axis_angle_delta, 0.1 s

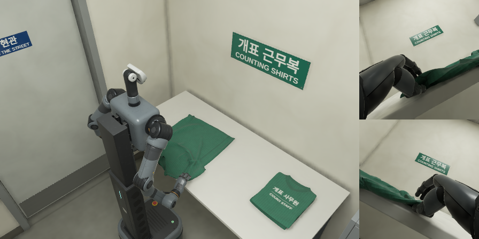R 226 -199 28, 79 32 -53, 55 4 84, 22, tips 16 28 124, 25 67 125, 6 67 124, -14 67 121. L 230 204 30, 79 -32 -52, -54 5 -84, 22, tips 16 -28 124, 25 -66 125, 6 -67 124, -14 -67 121. Base. Camera -599 -1172 1668, 48 58 -65, 75 -66 -4

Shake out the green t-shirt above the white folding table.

right position: 0.0 0.0 0.0; gripper: 2.9; thumb: 0.1 -0.5 0.0; index: 0.0 0.2 0.0; middle: 0.0 0.1 0.0; ring: 0.0 0.2 0.0
left gripper: 2.6; thumb: 0.0 0.2 0.0; index: 0.0 -0.2 0.0; middle: 0.0 -0.2 0.0; ring: 0.0 -0.2 0.0
base: 0.0 0.0 0.0
